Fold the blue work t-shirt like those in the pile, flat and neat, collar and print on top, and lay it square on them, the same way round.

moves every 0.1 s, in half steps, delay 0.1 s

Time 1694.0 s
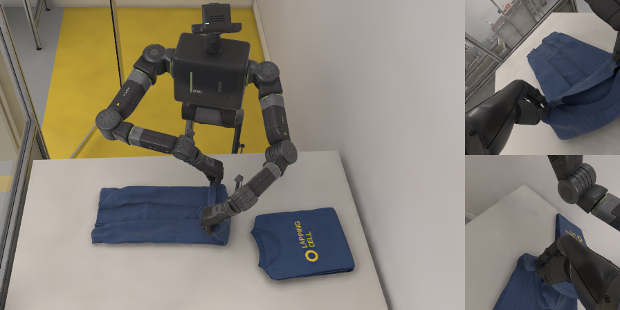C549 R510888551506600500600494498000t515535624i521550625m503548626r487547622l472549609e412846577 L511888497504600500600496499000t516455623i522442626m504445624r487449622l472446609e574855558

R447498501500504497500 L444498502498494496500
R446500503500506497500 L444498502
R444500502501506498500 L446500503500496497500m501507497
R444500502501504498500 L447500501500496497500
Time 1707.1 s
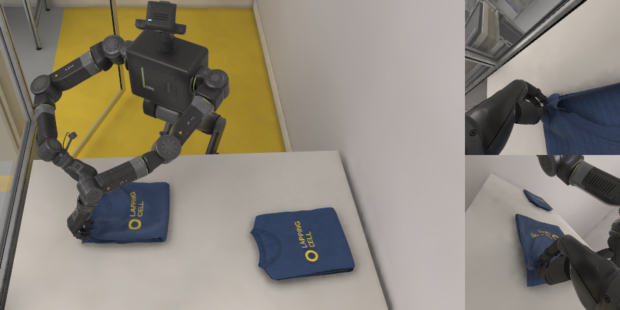C549 R396902548533595500584471455000t514535624i521550625m506549626r487547622l472549609e339856630 L398902494533594500587470539000t515452622i525443625m503446624r487449622l473447609e466843548

R492506501501502498500 L490506503e452476529
R497504500 Le472486519
Le487494508
Le493500503
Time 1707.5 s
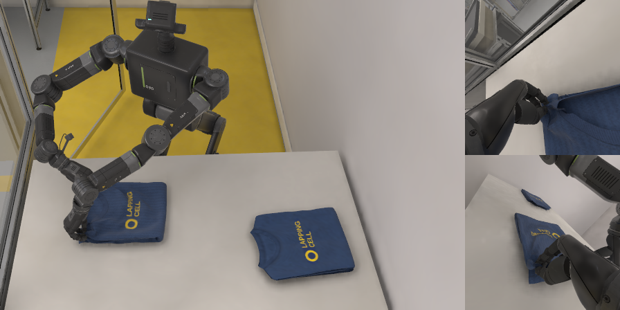C549 R393904548534594500583470453000t514535624i521550625m506549626r487547622l472549609e339857631 L395904494534594499586469540000t515452622i525443625m503446624r487449622l473447609e457838554

R502498501 Le497500500
Le498500499
Le498500499
Le498500499
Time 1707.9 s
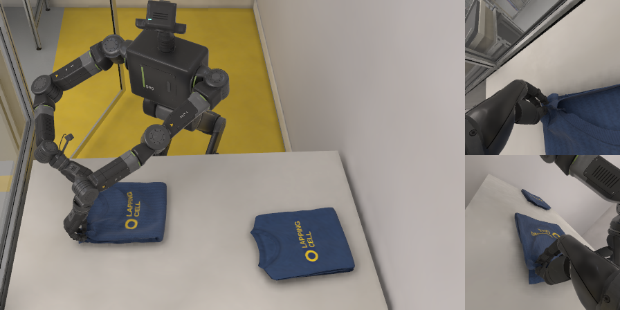C549 R393904548534594500583470454000t514535624i521550625m506549626r487547622l472549609e339857630 L395904494534594499586469540000t515452622i525443625m503446624r487449622l473447609e457838554

Le497500500
hold
hold
hold
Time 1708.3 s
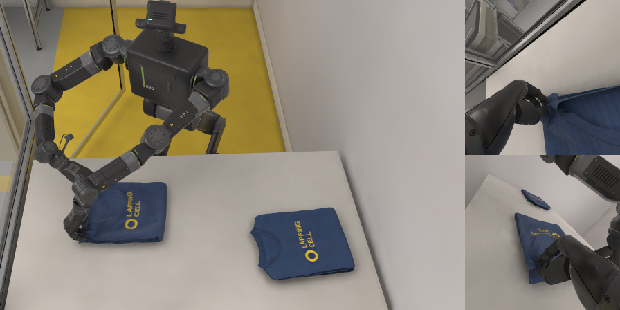C549 R393904548534594500583470453000t514535624i521550625m506549626r487547622l472549609e339857630 L395904494534594499586469540000t515452622i525443625m503446624r487449622l473447609e457838554

hold
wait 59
R506494502 L509492501
R512488501 L513486502
R519480501 L522480501502500501500e547510465
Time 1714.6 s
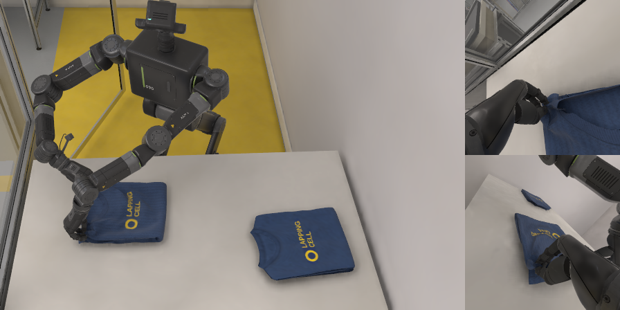C549 R394904548534594500583470454000t514535624i521550625m506549626r487547622l472549609e339857630 L395903494534594499586469540000t515452622i525443626m503446624r487449622l473447609e458839553

R526472502499498502500 L525474503502502501500e550500465
R530464502 L532466503502504501500e557494462
R532458503497496500500 L534458505503504502500e555492465
R532456503 L534454505504504501500
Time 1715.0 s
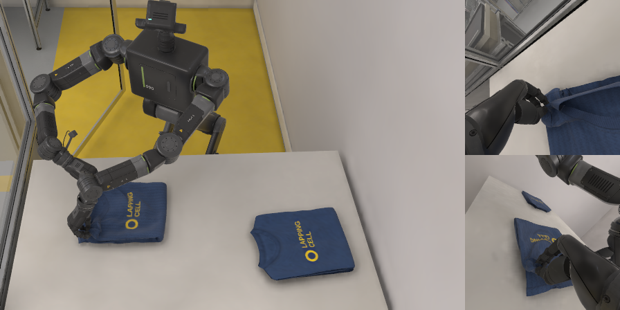C549 R398898548534594500584470454000t514535624i521550625m506549626r487547622l472549609e339855630 L400898494533594499587469539000t515452622i525443626m503446624r487449622l473447609e469840546

R526454502499496502500 L529452504
R519452501499496502500 L520452502502504501500
R513450502499496502500 L514452501502504501500
R509450501499498502500 L509450501503504502500
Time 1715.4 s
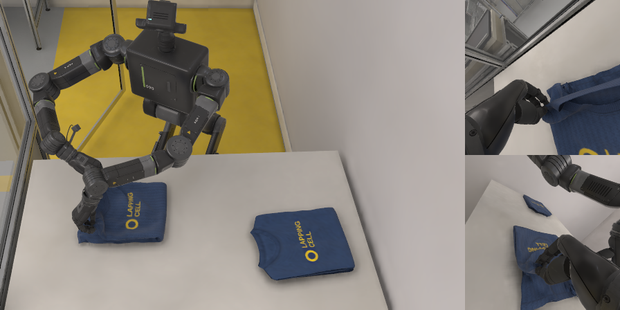C549 R403889548533594500585470457000t514535624i521550625m506549626r487547622l472549609e338852628 L405889495533594500588469536000t515452622i525443626m503446624r487449622l473447609e478838541

R506450502499498504500 L504450501502504504500
R503450502 L503450502
R502448501499500504500 L502448501499502504500
R502450501e494470491 L502448501501502506500
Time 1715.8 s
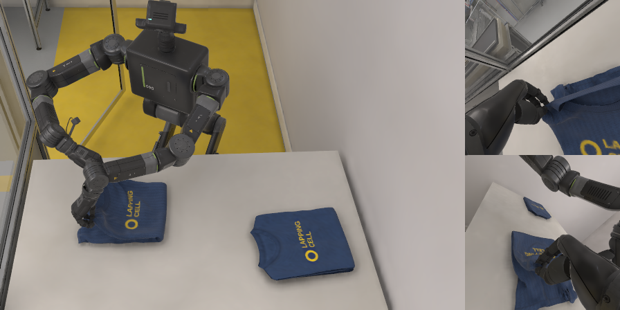C549 R403880548531595500587472458000t514535624i521550625m506549626r487547622l472549609e337848626 L405880495531595500590471534000t515452622i525443626m503446624r487449622l473447609e480834539

R504452501499498504500 L504454501502502504500
R504460501 L504460501
R504466501500498503500 L504464501500502503500
R503474502 L502472501
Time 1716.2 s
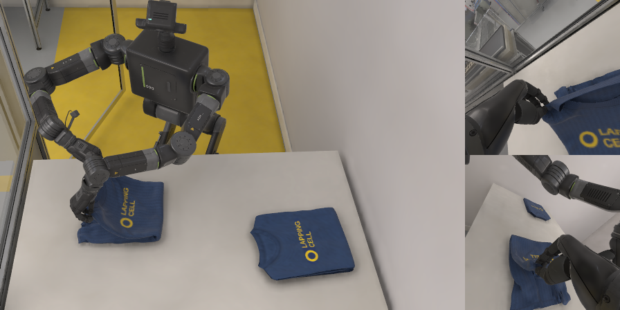C549 R403871548528596500587474459000t514535624i521550625m506549626r487547622l472549609e336842625 L405871495529596501591473532000t515452622i525443625m503446624r487449622l473447609e480830538

R503480502 L503480502
hold
R502494501
hold
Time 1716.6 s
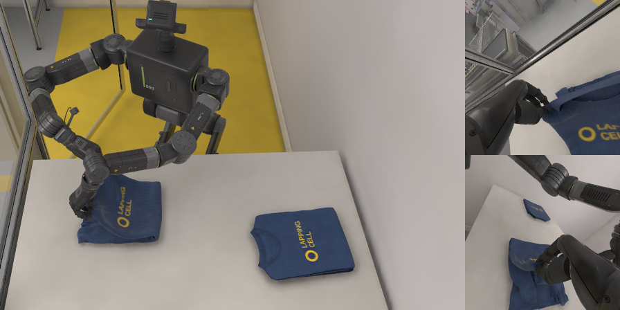C549 R403868548528596500588475459000t514535624i521550625m506549626r487547622l472549609e336841624 L405868495528596500591473532000t515452622i525443625m503446624r487449622l473447609e481829538

hold
L502496501
hold
R504496501
hold
R504498501499500502500
hold
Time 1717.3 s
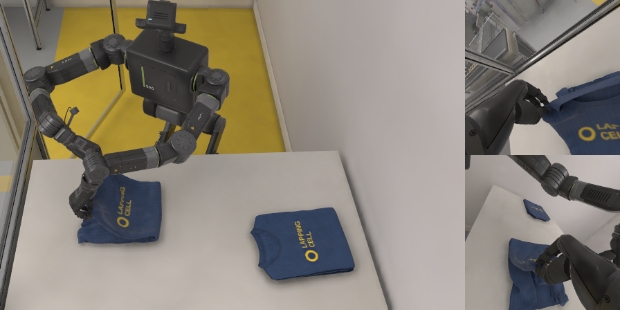C549 R403868548528596500588474459000t514535624i521550625m506549626r487547622l472549609e336841624 L405868495528596500591473532000t515452622i525443625m503446624r487449622l473447609e480829538

R502498501
hold
R500496500 L502498501
R496498502500500503500 L497498500500500503500
R490498500501502506500 L490498500499500504500
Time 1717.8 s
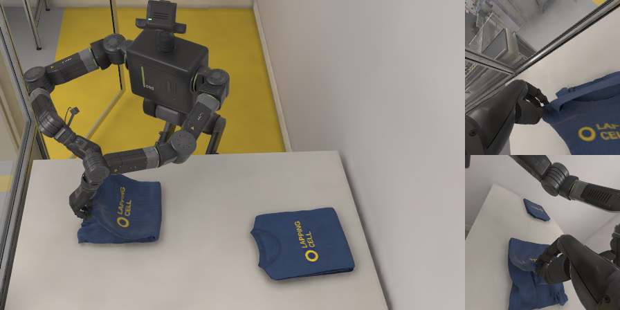C549 R403868548527596500588475459000t514535624i521550625m506549626r487547622l472549609e336841624 L405868495528596500591473532000t515452622i525443625m503446624r487449622l473447609e480829538

R484498501501504508500 L484500501499500504500
R480500500502504511500 L480500500498498506500
R477502501501504513500 L477502501499498509500
R476506500501504513500 L476508500499498509500
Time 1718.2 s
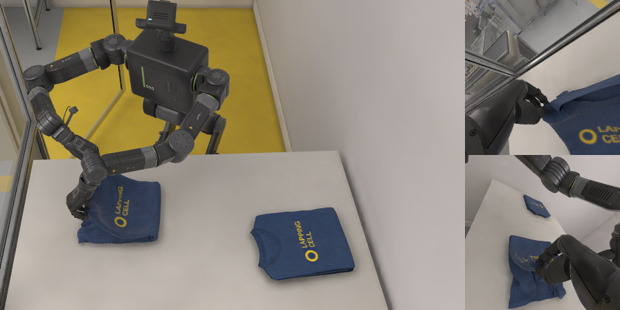C549 R400868548523597500588480458000t514535624i521550625m506549626r487547622l472549609e335839625 L402869494525597500592476532000t515452622i525443625m503446624r487449622l473447609e478829539

R476514500500504510500 L477516501499496509500
R477522501501504506500 L480524500500496507500
R480532500501504506500 L480532500499496509500
R483540500 L483538500499496509500
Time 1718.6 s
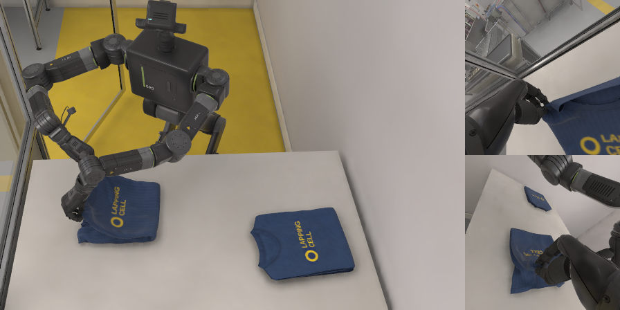C549 R394871548516599500588485455000t514535624i521550625m506549626r487547622l472549609e335838626 L396872494520598500592482534000t515452622i525443625m503446624r487449622l473447609e476831540

R483544500499504504500 L486544499499496509500
R484546501500504503500 L487544501500496507500
R484544501501504506500e498508506 L484544501500496507500
R484542501e499508504 L484540501499496509500e491518506
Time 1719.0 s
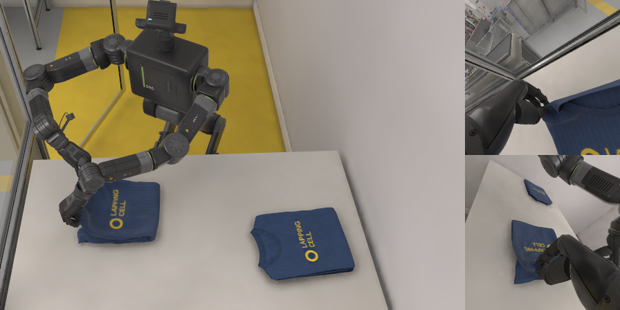C549 R390880547514599500587488453000t514535624i521550625m506549626r487547622l472549609e334842628 L392881494514599500592487537000t515452622i525443625m503446624r487449622l473447609e474836542

R481538499500502503500e501510506 L484540501499496509500
R483538500500502503500 L486536499499496509500
R483538500 L484538501499496509500e487512508
R483538500499502502500 L484538501499494509500e488508506
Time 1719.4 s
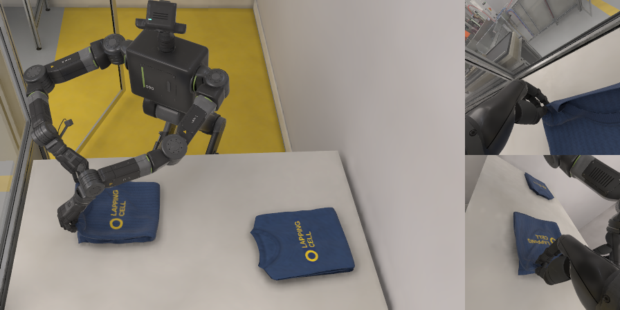C549 R386889547512599500587490451000t514535624i521550625m506549626r487547622l472549609e334843629 L388889494509600500592492539000t515452622i525443625m503446624r487449622l473447609e473840543

R483538500499502502500 L484538501499494509500e487508508
R486538499 L486536502500496507500e482508512
R489536502 L490534500500498507500e482508512
R492532501 L493532500e479506515
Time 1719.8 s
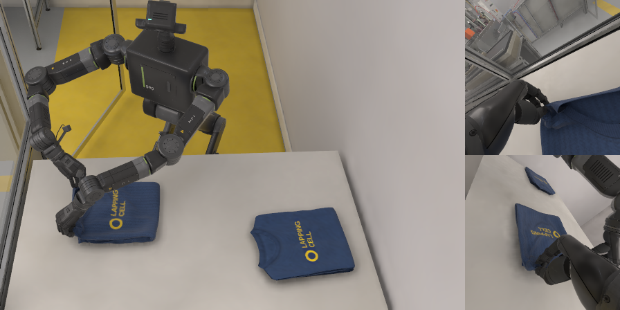C549 R383897547511599500586491451000t514535624i521550625m506549626r487547622l472549609e335847631 L384897494504600500590496542000t515451622i525443625m503446624r487449622l473447609e470841545

R492528501 L493528500499498504500
R494524501 L494524501
R496520499 L496520502500498503500
R497516500 L498514503
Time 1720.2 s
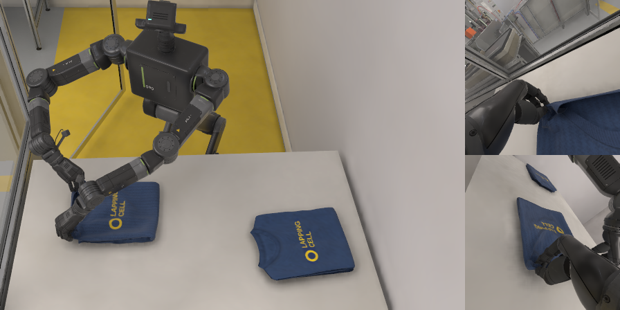C549 R380903547511599500586491451000t514535624i521550625m506549626r487547622l472549609e336849631 L382904493501600500590499543000t515451622i525443625m503446624r487449622l473447609e466843548

R500510500 L500510503
R500504500 L502506501499500502500
hold
R502498501 L503498502
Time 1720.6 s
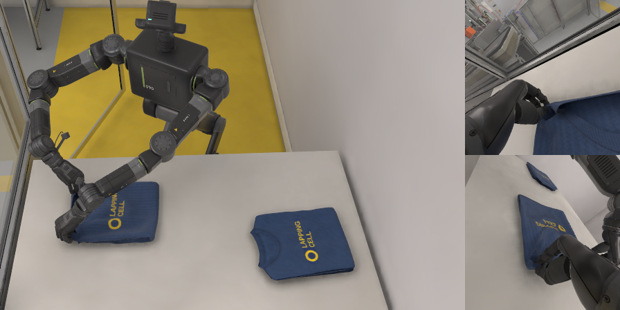C549 R380906547511599500586491451000t514535624i521550625m506549626r487547622l472549609e336851631 L382906493500600500590500544000t515451622i525443625m503446624r487449622l473447609e464844550

hold
hold
hold
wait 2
L506496502
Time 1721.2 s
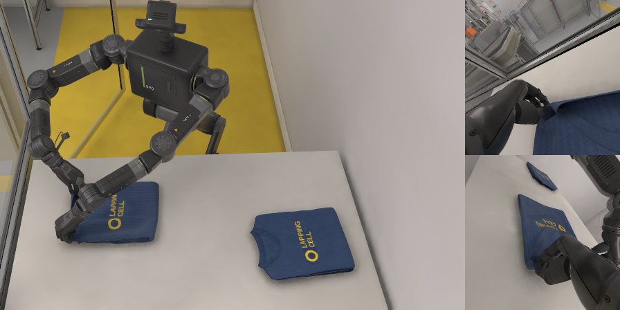C549 R380906547511599500586491451000t514535624i521550625m506549626r487547622l472549609e336851631 L382907493500600500590500544000t515451622i525443625m503446624r487449622l473447609e464844550

hold
hold
hold
R502500501t505534485i497480490r500501500 L502498504t504475486m501507497
R502502501500502503500t503524491i499489495m498495496r500506500l499505501 L502500504t503486492i496511495m501502498r500495500l499496500
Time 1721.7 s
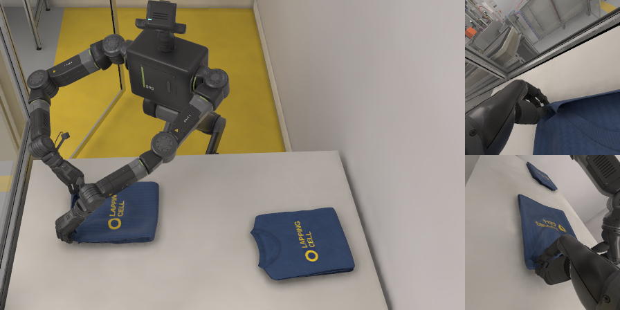C549 R380906547511599500586491451000t514535624i521550625m506549626r487547622l472549609e336851631 L382907493500600500590500544000t515451622i525443625m503446624r487449622l473447609e465844549

R502506501t502504498i500506500m498509499r499517502l498512501 L500504503500500503500t501507500i497499499m501492501r500487501l498489501
R502506501500500503500t501490500i499518500m498516500r499518500l499520501 L500504503t500522502i497489500m500487501r500483500l500485500
R502504501499500504500t501487500i499517500m500519500r501512499l501519500 L500502503501498506500t501525503i497487500m500485502
R502502501500500507500t500487501i499515500m500513500r501508499l502511499 L499500502500498507500t500520502r500493499l501493499
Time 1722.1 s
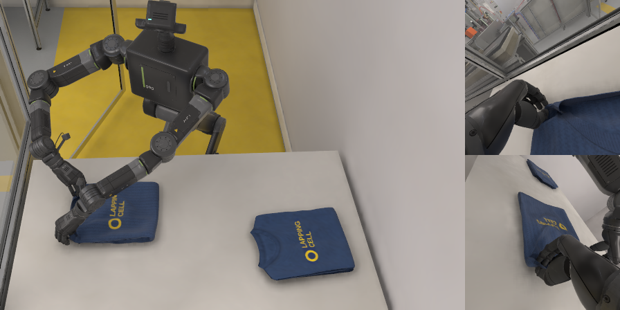C549 R379908547509600500586492450014t515532624i522561625m504561626r486563622l471565611e336851631 L381908494499600500590501544013t515464623i522437625m504436625r487435622l472435610e464845550

R499498502500500507500t500495500i499506500m500505499r501505500 L499500502500500507500t500507501i500496500m500497500l500495500
R497498500500500507500t500499500i500501500 L498498503500500507500
R494498501501500508500 L496498502500500510500t500499500i500501500l500498500
R493498500500500510500 L497498500500500510500
